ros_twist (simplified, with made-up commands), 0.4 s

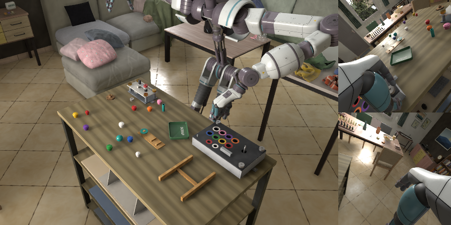R 419 -460 1312, -1 0 -100, 90 -44 -1, 119, tips 21 -14 152, 30 130 154, 6 130 155. L 444 459 977, 1 0 -100, -96 27 -1, 20, tips 21 -32 153, 23 -90 156, 9 -54 93. Base. Camera 1389 1165 1862, -52 -61 -60, -76 65 0

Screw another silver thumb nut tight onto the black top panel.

right_twist: {linear: {x: 0.000, y: 0.000, z: 0.000}, angular: {x: 0.00, y: 0.00, z: 0.00}}
right_gripper: {position: 0.119}
right_thumb: {thumb_x: 0.000, thumb_y: 0.000, thumb_z: 0.000}
right_index: {index_x: 0.000, index_y: 0.000, index_z: 0.000}
right_middle: {middle_x: 0.000, middle_y: 0.000, middle_z: 0.000}
left_twist: {linear: {x: 0.057, y: 0.004, z: -0.001}, angular: {x: 0.00, y: 0.00, z: 0.00}}
left_gripper: {position: 0.015}
left_thumb: {thumb_x: 0.000, thumb_y: 0.000, thumb_z: 0.000}
left_index: {index_x: 0.000, index_y: 0.007, index_z: -0.002}
left_middle: {middle_x: 0.000, middle_y: 0.000, middle_z: 0.000}
cmd_vel: {linear: {x: 0.000, y: 0.000}, angular: {z: 0.000}}
